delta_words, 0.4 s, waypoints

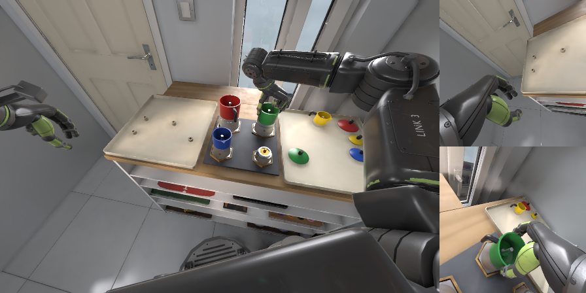R 206 373 501, 1 100 0, 97 0 23, 73, tips 14 3 124, 24 90 126, 6 90 125, -10 43 56, -22 42 51. L -413 297 270, 1 100 1, 36 1 -93, 31, tips 16 -24 124, 23 -69 125, 6 -70 125, -10 -40 66, -21 -39 59. Base. Camera 501, 0 77 64, 100 0 0

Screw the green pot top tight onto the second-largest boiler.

R down 1 away 1 tipaway 0 open 2t500498500i500502500m500502500r500500500l500500500 L right 0 tipaway 0 open 1t500500500i500500500m500500500r500500500l500500500 B500500500
